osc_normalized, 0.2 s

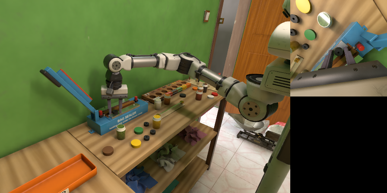R 728 303 84, 2 -2 -100, 59 81 0, 35. Base. Camera 149 743 495, 61 -67 -42, -73 -68 4

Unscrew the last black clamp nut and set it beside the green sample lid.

[-0.001, 0.003, 0.000, 0.008, -0.012, -0.495, 0.63, 0.000, 0.000, 0.000]
